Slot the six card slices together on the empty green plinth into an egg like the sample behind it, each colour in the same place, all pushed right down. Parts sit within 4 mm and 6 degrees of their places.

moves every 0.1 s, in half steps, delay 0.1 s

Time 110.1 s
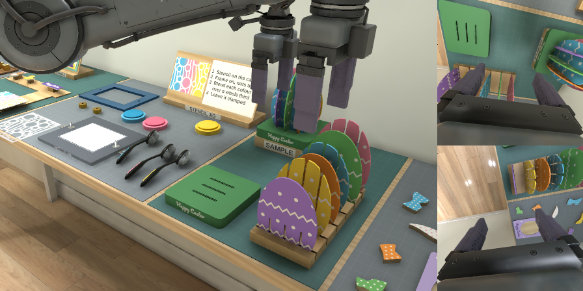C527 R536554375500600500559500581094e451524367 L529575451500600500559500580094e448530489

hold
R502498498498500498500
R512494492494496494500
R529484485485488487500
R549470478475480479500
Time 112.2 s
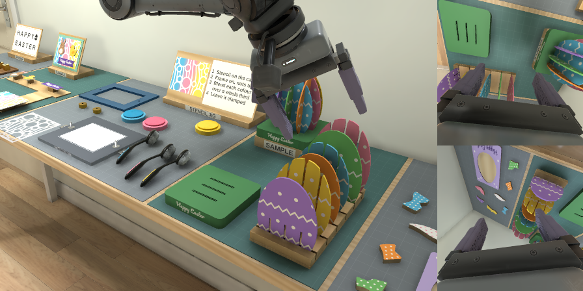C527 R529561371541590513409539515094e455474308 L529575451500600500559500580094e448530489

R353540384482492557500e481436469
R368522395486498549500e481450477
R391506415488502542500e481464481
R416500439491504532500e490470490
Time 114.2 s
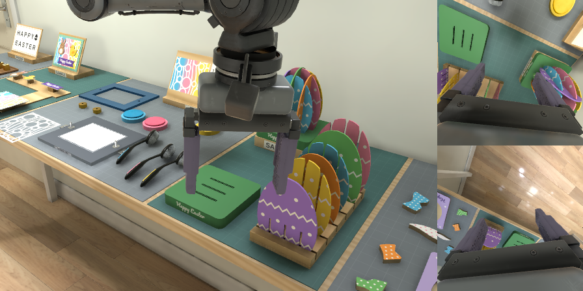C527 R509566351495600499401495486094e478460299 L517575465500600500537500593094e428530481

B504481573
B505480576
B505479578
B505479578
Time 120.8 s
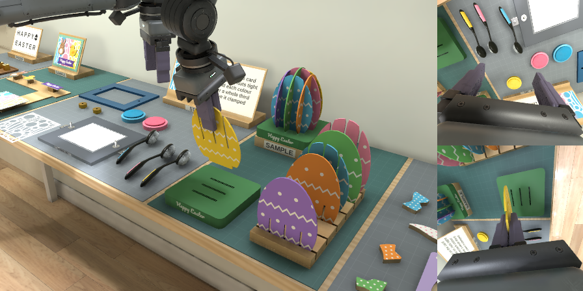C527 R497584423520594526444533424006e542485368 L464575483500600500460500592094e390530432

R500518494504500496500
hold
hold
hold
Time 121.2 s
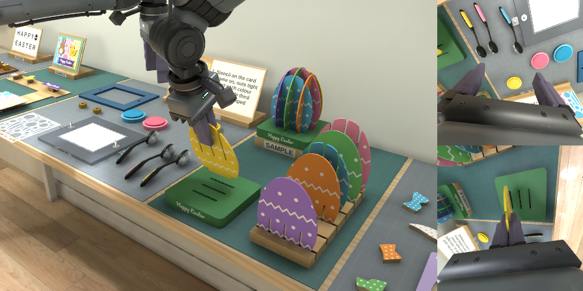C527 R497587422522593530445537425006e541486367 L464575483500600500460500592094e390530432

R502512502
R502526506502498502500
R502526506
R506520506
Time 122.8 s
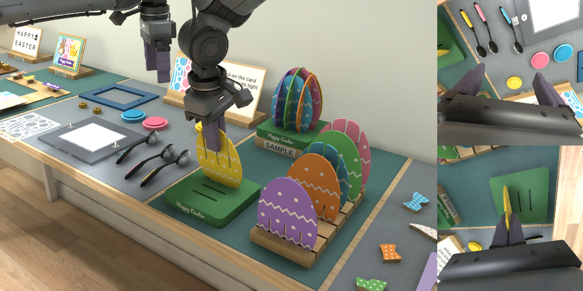C527 R501594428507599510441513420006e539489370 L464575483500600500460500592094e390530432

R517504525473500519500
R515502523475500517500
R509502514486500511500
hold
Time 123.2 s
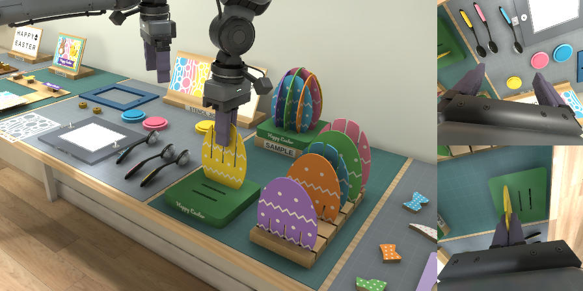C527 R505594433494600493441491420006e534488379 L464575483500600500460500592094e390530432

hold
hold
R500502500500500500511
hold
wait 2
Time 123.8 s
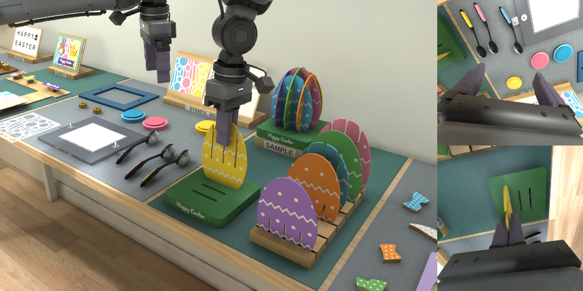C527 R505594433494600493441491420006e534488379 L464575483500600500460500592094e390530432

hold
hold
R500496500
R502480502
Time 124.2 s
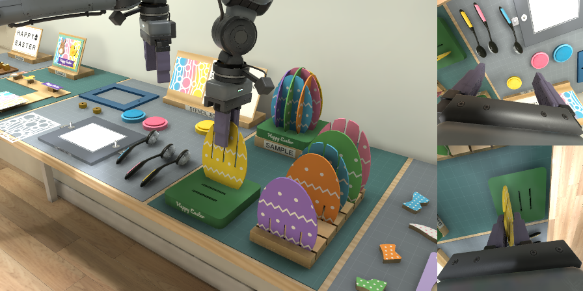C527 R505594432494600493441491420017e534488379 L464575483500600500460500592094e390530432

R504462504
R504438504
R510420504
R536426505e528438495
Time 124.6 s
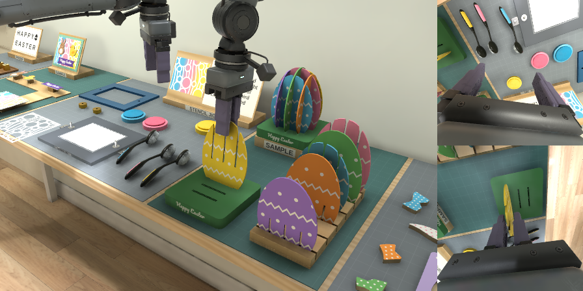C527 R505583433495600493441491420017e538482378 L464575483500600500460500592094e390530432

R562442505500500500500e528430495
R580462503e525448485
R590480502500500500500e519468481
R594492502502500498500
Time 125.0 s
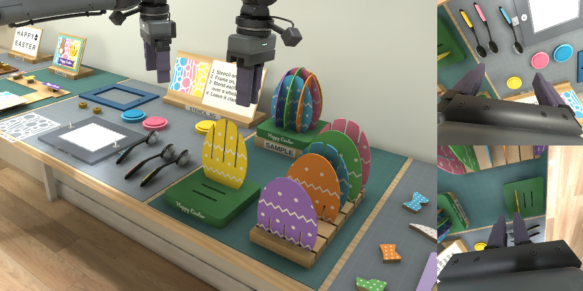C527 R520572434495600494441492420017e543470375 L464575483500600500460500592094e390530432

R598496502
R596500502
R596502502502500498500
R594506500
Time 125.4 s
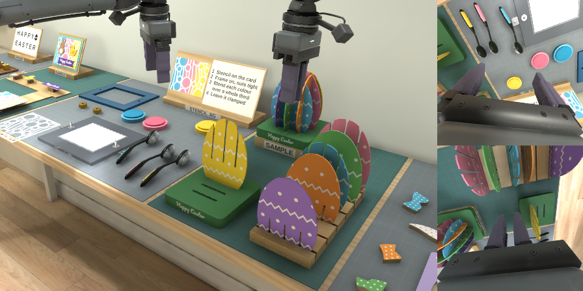C527 R541571435496600495441493420017e545468373 L464575483500600500460500592094e390530432

R594508500
R582512501
R566518501502500498500
R542522500
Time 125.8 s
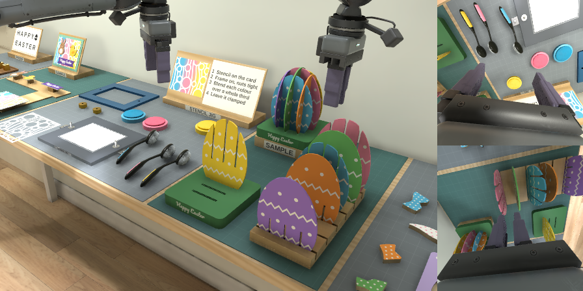C527 R561574435496600496441494419017e543470377 L464575483500600500460500592094e390530432

R522522501500500498500
R508514500
hold
hold
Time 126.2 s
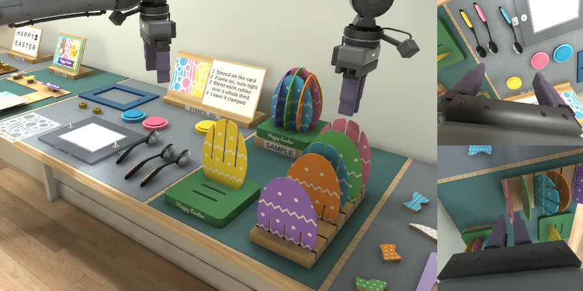C527 R565577434497600496441495419017e541472378 L464575483500600500460500592094e390530432

hold
R500518500
R502538498
R498554498
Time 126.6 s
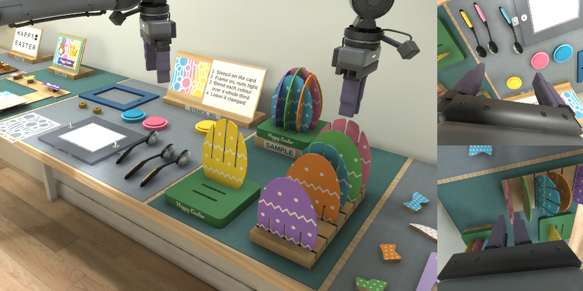C527 R566580434497600496441495419017e540475380 L464575483500600500460500592094e390530432

R498560498
R498550500
R500534498
R502516500
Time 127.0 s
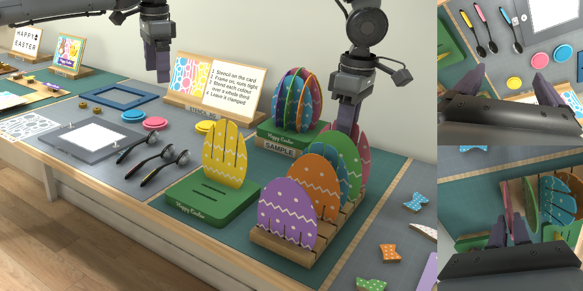C527 R565591434497600496441495419017e534482384 L464575483500600500460500592094e390530432

hold
hold
R500500498500500498483
hold
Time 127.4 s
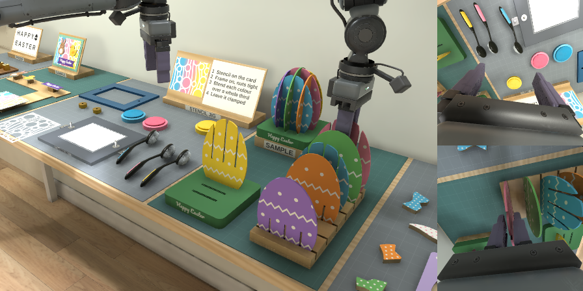C527 R565593434497600496441495419017e534483384 L464575483500600500460500592094e390530432

hold
hold
hold
hold
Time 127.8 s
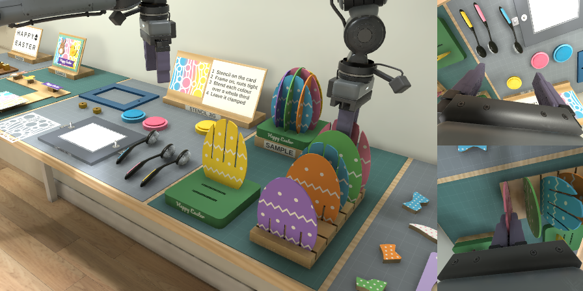C527 R565593434498600496441495419006e534483384 L464575483500600500460500592094e390530432

R500496502
R500482502
R500466504
R489446514
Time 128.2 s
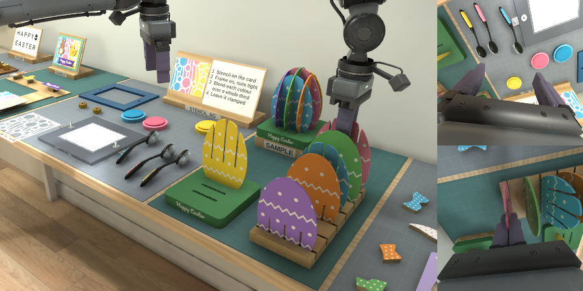C527 R565590434498600496441496419006e536480382 L464575483500600500460500592094e390530432

R471428527
R457422534
R446422540
R438424538
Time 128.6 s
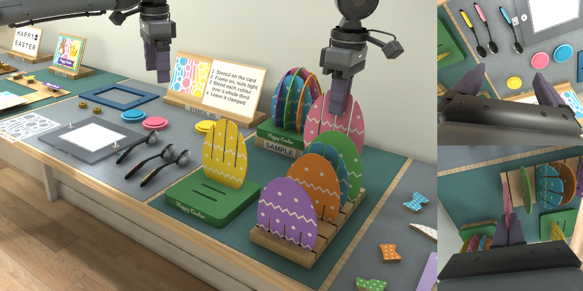C527 R558574440498600496441496419006e540470381 L464575483500600500460500592094e390530432

R431426529502500500500e510452500
R423432511e515444487
R418440491504500498500e521440483
R413452472504500498500e519444471
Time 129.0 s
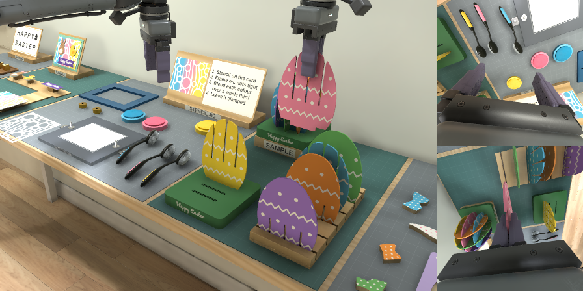C527 R542558445499600498441498419006e544458379 L464575483500600500460500592094e390530432

R410460460506500498500e519464467 Le500496500
R412466456506500496500
R412476448506500496500
R412482448508500496500e509492480 Le498500500
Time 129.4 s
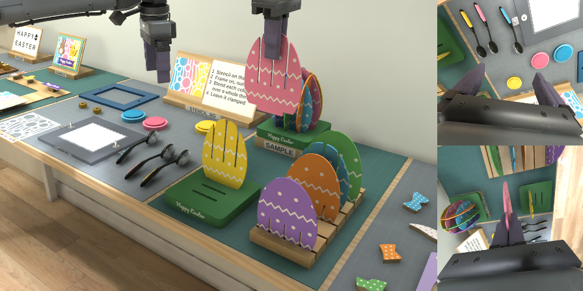C527 R522549436503600503441504420006e547452371 L464575483500600500460500592094e390530432

R412490446508500494500e498474502
R412506446510500492500e493486514
R418526449512500490500e489514526
R434554455514500491500e487542527
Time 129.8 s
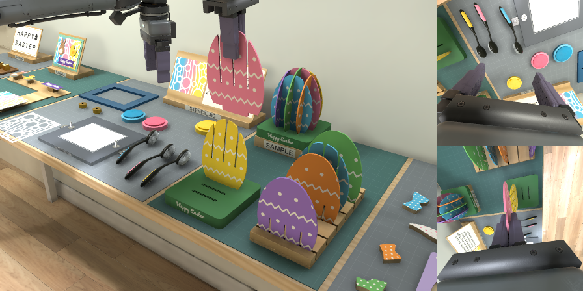C527 R503549424508599511441514420006e546451374 L464575483500600500460500592094e390530432

R451576466514500491500e483564527 Le500500500
R469590477514500491500e484590511
R485598485514500489500e486596497
R491596486512500490500e486584491
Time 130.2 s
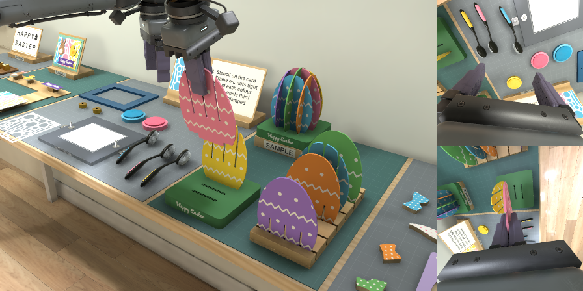C527 R493567418516596522443527423006e543469377 L464575483500600500460500592094e390530432

R492580488510500492500
R494558492508500494500e493556478
R498538494506500496500e497548468
R500520496e501526478
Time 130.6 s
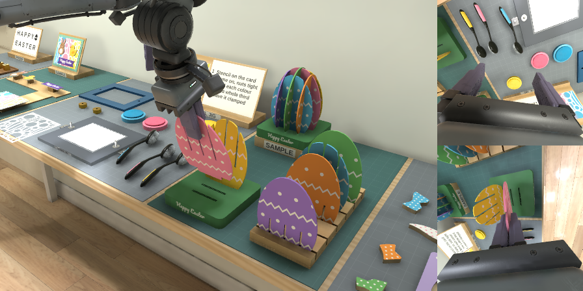C527 R492583415522593529444536425006e541482372 L464575483500600500460500592094e390530432

Re500508492
hold
R500500500
R500502500
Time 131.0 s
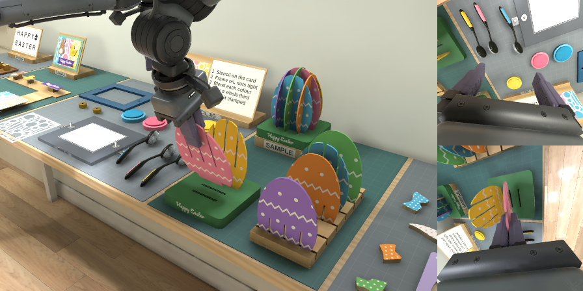C527 R492584415522593530444537425006e541483371 L464575483500600500460500592094e390530432

R502512504500498498500
R504522506e496518490
R506522506e499522478
R506518506e499518482
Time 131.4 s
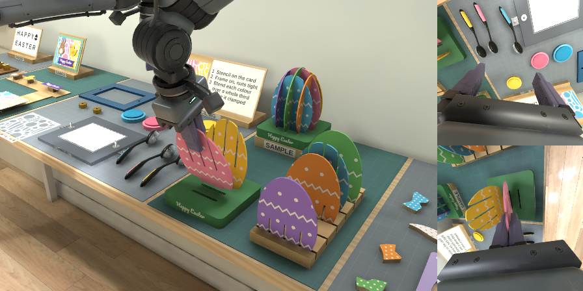C527 R492588416522593530445537425006e541486369 L464575483500600500460500592094e390530432

R504514504
R502508502
R498504498e498508492
R496504496e497516484
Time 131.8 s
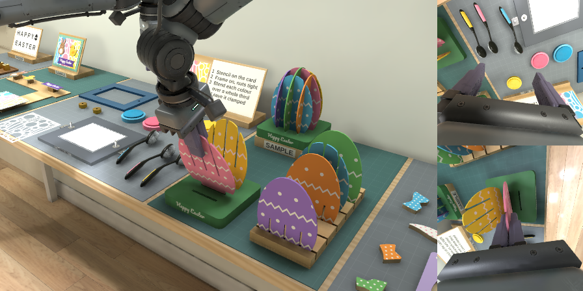C527 R493590417522593530445537425006e540488368 L464575483500600500460500592094e390530432

R496506494e499516484
R498506496498500502500e499514486
R504502506492500506500e498506494
R509500514486500511500
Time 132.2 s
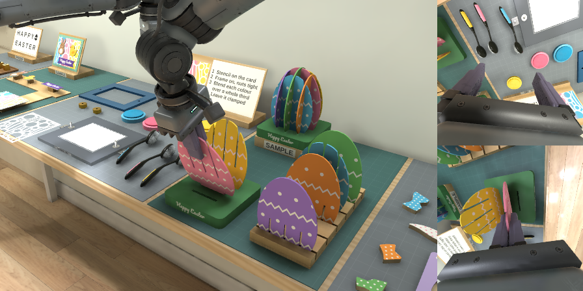C527 R493591417521594528445535424006e540491365 L464575483500600500460500592094e390530432

R515498521479500515500
R519500527473500519500
R521502529473500521500
R521504529473500519500
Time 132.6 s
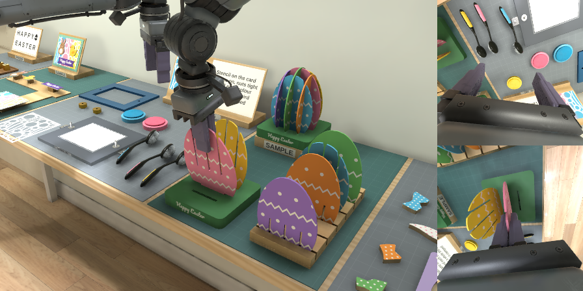C527 R497591422507599510441512420006e540488369 L464575483500600500460500592094e390530432

R521502527473500519500
R519502527475500517500
R511502516486500509500
hold
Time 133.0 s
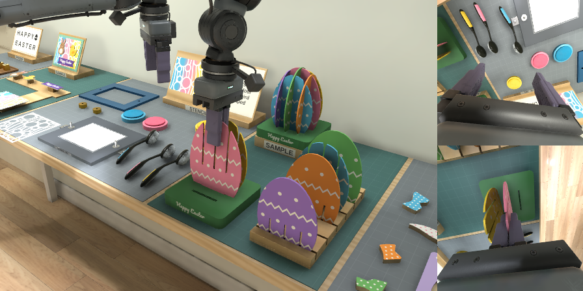C527 R501591427495600492441491420006e536487376 L464575483500600500460500592094e390530432

hold
hold
R500500500500500500511
hold
hold
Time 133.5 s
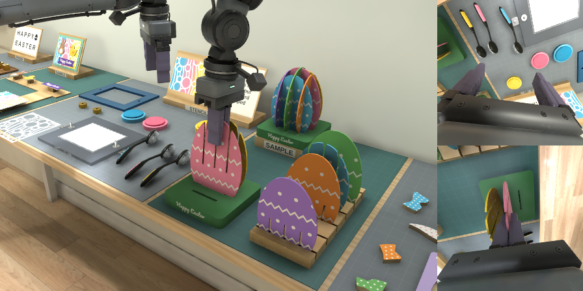C527 R501591427495600492441491420012e537487376 L464575483500600500460500592094e390530432

hold
R500498502
R502482502
R502460502
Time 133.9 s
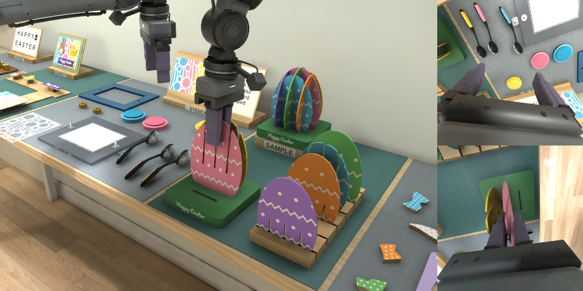C527 R501589427495600493441491420017e537486376 L464575483500600500460500592094e390530432

R504436504e518458503
R510420504e524430509
R538428496502500498500e530430489
R567450483504500496500e536448461
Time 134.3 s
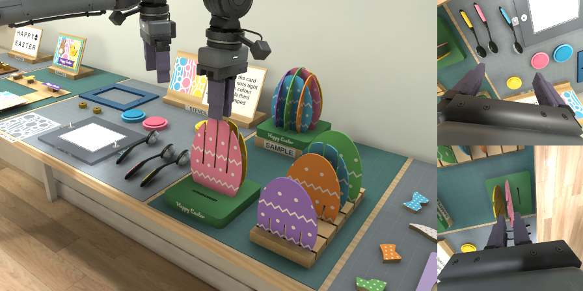C527 R505574427496600494441493420017e542474376 L464575483500600500460500592094e390530432

R583474475504500496500
R589492472506500496500
R593504470506500496500
R593510470506500496500
